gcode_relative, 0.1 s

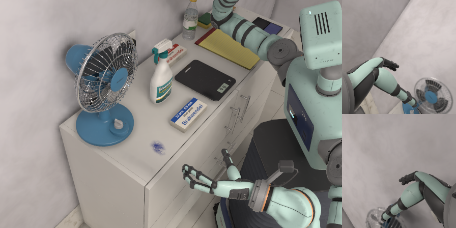R 499 -296 486, 80 58 -17, 60 -77 22, 81, tips 13 -10 103, 18 89 104, 3 90 105. L 517 242 368, 34 -93 -9, -94 -35 1, 81, tips 13 10 103, 18 -89 104, 3 -89 105. Camera 698 646 982, -15 -66 -74, -99 15 7

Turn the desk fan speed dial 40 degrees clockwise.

T1 G91 G1 X0.4 Y-0.3 Z-0.5
T2 G91 G1 X0.5 Y-0.3 Z-0.5
